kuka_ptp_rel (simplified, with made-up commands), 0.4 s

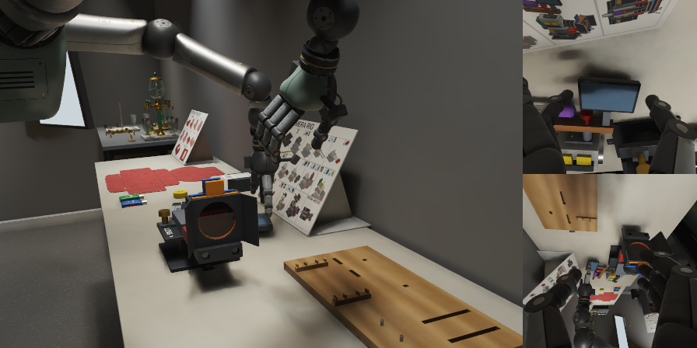R joints 126 77 -127 107 -71 31 -56, 456 -355 278, 0 47 -88, -100 0 0, 80, tips 0 -50 145, 23 48 147, 0 48 147, -23 48 146. L joints 89 -3 -126 56 -59 18 -140, 609 19 60, -1 1 -100, -40 -91 0, 102, tips 0 61 145, 23 -103 129, 0 -59 147, -23 -103 129. Torso joints 879. Base. Camera -4 -1038 406, 48 85 -21, 86 -50 -5

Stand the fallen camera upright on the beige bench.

R: GRIP(79.8)
L: GRIP(126.1)
L: SET_thumb({thumb_x 0.0, thumb_y 10.4, thumb_z -1.3})
L: SET_middle({middle_x 0.0, middle_y -11.6, middle_z -1.3})
